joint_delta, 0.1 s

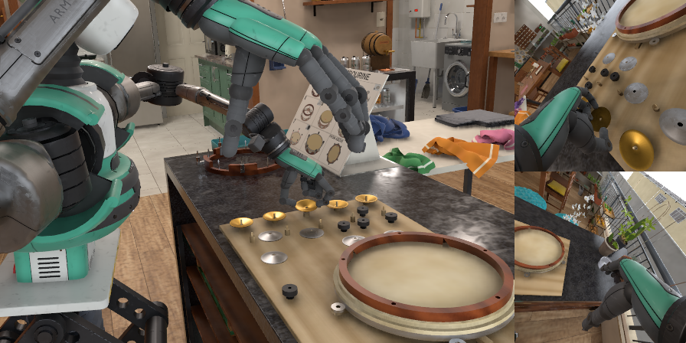R joints 100 104 -42 129 96 -102 41, 302 -394 328, 5 -2 -100, 96 -29 5, 96, tips 15 -12 123, 21 106 124, 4 106 125, -13 107 122, -28 104 102. L joints 99 64 -104 125 57 -53 51, 465 151 29, 0 -1 -100, -93 36 0, 26, tips 17 -19 107, 17 -75 108, 6 -44 67, -10 -41 60, -22 -41 55. Torso joints 279. Base. Camera 193 -840 444, 16 94 -30, 98 -19 -6

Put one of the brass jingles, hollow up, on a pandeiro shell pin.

L517506516506532482484486t500497499i501505499m500500500r500501500l500500500 B500500500
